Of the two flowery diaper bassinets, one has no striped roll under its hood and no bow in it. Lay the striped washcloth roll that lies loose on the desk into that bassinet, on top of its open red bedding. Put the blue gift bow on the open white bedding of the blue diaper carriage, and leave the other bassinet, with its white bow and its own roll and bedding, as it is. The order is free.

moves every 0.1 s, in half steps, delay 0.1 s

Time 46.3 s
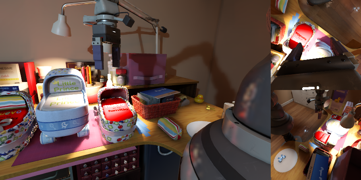C516 R477514368500600500460500408094e524404319

hold
R506502501500502500500
R517506503500504500500
R537516508502510501500
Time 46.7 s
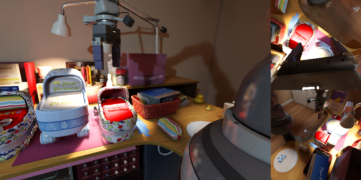C516 R478514368500600500460500408094e524404319

R560526512503516502500
R583536516502524504500
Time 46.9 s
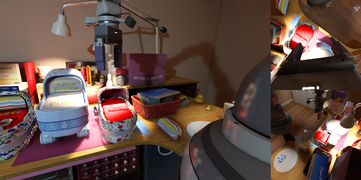C516 R481515368500600500457500410094e526403320

R602544519504530505500
R612548523504534505500
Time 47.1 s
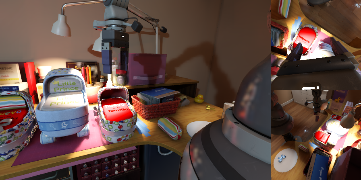C516 R488519370499600501451500413094e528402320

R616550523505534503500
R616554523505534503500
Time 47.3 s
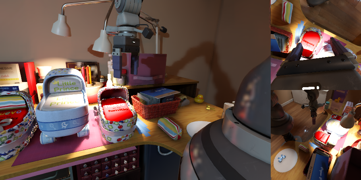C516 R498523372497600503442501419094e531402322

R614558522505534503500
R611566520505534503500
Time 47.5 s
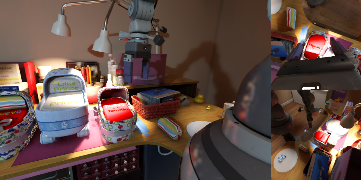C516 R508528374496600505434501425094e533403325

R606572520504534505500
R602580519504534505500
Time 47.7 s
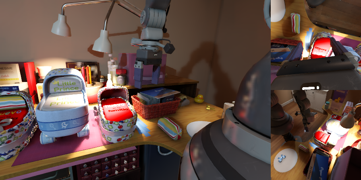C516 R517534376496600506427501432094e535404330

R596586521505534503500
R589592519505534503500
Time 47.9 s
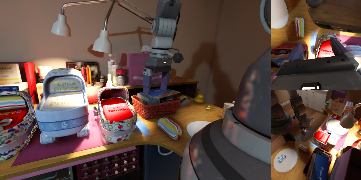C516 R526541377495600508420501440094e539408338

R582598515505534503500
R573598514504534505500
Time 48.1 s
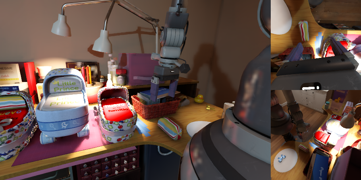C516 R534549379495599510414501449094e543413347

R562594513504530505500
R548582509503522502500
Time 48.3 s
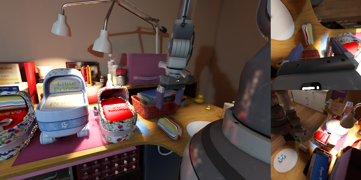C516 R540558380495599511409500458094e550419355

R537570508
R528552504
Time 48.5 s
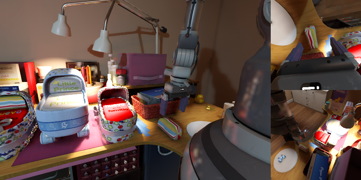C516 R544565381495599513407500464094e555425361

R519538504
R511522502
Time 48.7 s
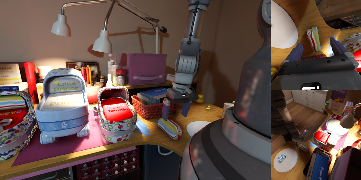C516 R547570381495599513407500464094e557429363

hold
hold
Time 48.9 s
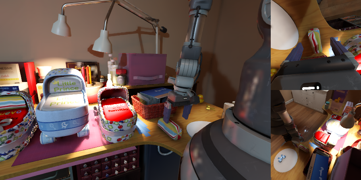C516 R547572382495599513407500464094e558430364

hold
R500508504
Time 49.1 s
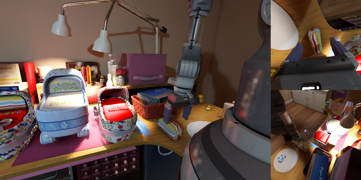C516 R547572382495599513407500464094e558430364

R499520513
R497540526500498500500
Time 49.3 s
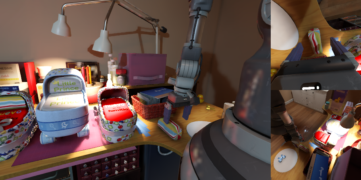C516 R547572382495599513407500464094e558431365

R493556535500496500500
R491568539
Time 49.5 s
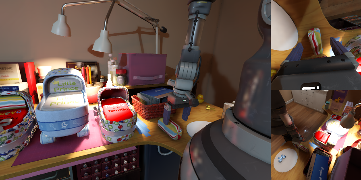C516 R547576384495599513407500464094e557436368

R490568538500496500500
R490560533
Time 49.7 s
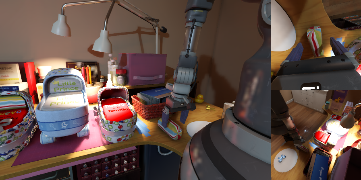C516 R546582388495599512407500463094e557442372

R490548529502498501500
R493534521
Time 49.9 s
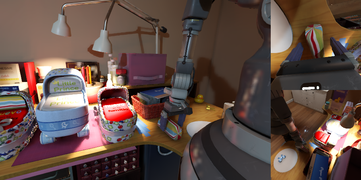C516 R545588391495599512408500462094e556447374

R495522513
R498512508
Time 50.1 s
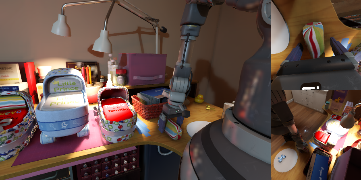C516 R545591393495599512408500462094e556449375

hold
R500500500
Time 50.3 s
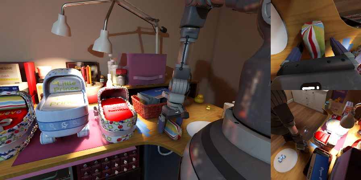C516 R545592393495599513408500462094e556450376

hold
hold
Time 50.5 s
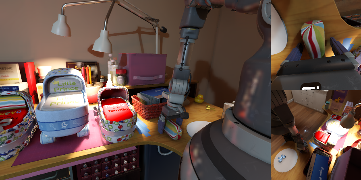C516 R545592393495599513408500462094e556450375

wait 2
R500500500500500500460
R500500500500500500460
R500500500500500500460
hold
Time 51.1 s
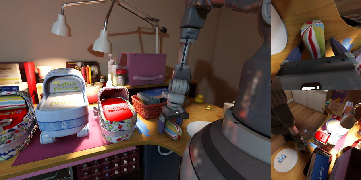C516 R545592393494599513408500462094e556450376

hold
R500500500500500500460
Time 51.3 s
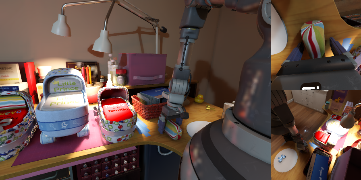C516 R545592393495599513408500462068e556450376

R500500500500500500474
hold
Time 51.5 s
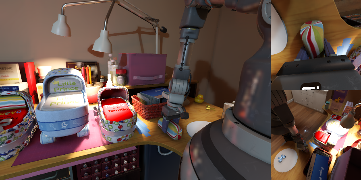C516 R545592393494599513408500462036e556450375

R501500498500500500493
hold
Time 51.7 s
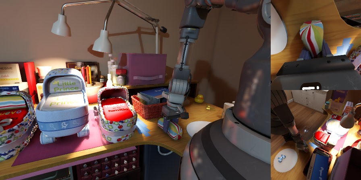C516 R545592393494599513408500462033e556450375

hold
R500500500
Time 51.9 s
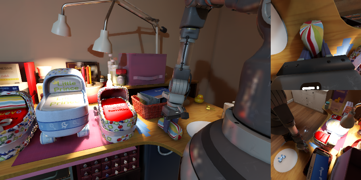C516 R545591393494599513408500462033e556450375

hold
R500500500500500500507
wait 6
R498486499
R496470500
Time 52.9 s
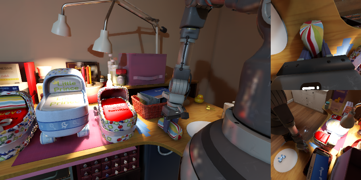C516 R545591393494599513408500462033e556449375

R493442500
R489416503
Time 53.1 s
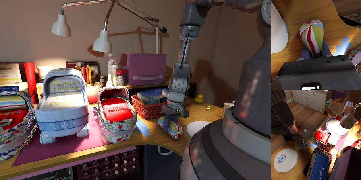C516 R544587393494599513408500462033e555446374

R483390502
R471376502
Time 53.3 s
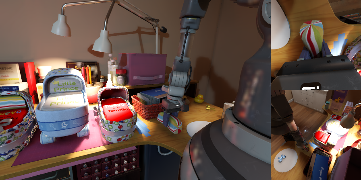C516 R543578393494599513408500462033e553438369

R452374503
R433382505
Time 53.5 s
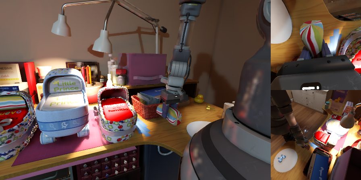C516 R540567394494599513408500462033e549428363

R408400507
R391422509
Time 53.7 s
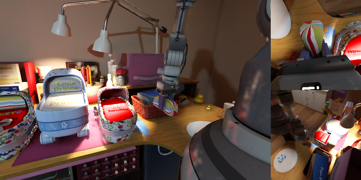C516 R533558394494599513408500462033e541421356

R374446511
R366466513
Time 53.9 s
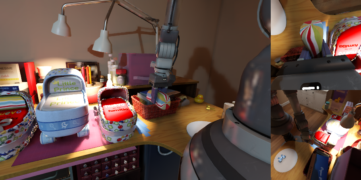C516 R523553395494599513408500462033e533419350

R362484511
R362496511
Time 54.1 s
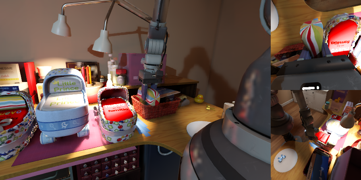C516 R511551396495599512408500462033e524420347

R365506510e403538472
R372516510
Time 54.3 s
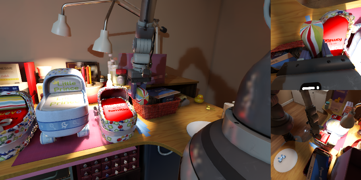C516 R499551397495599512408500462033e515423344

R396536509
R423556506
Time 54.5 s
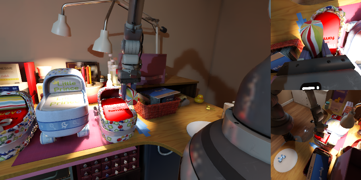C516 R489553398495599512408500462033e508427343

R456564505
R478562501
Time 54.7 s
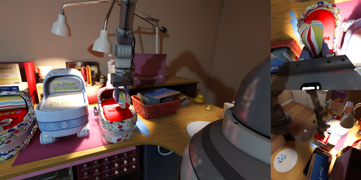C516 R484559398495599512408500462033e504432344

R493546500
R500532500
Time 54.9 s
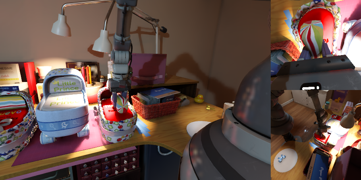C516 R483564398495599513408500462033e503436346

R500516500
hold
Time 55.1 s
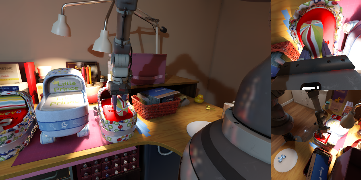C516 R483566399494599513408500462033e502437347

hold
hold
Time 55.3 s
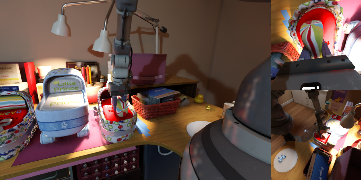C516 R483566399494599513408500462033e503437347

R500500500500500500534
hold
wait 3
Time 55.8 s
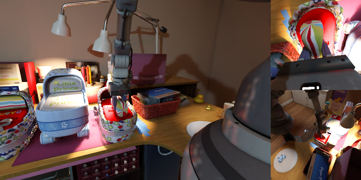C516 R482566399494599513408500462054e502437347

hold
hold
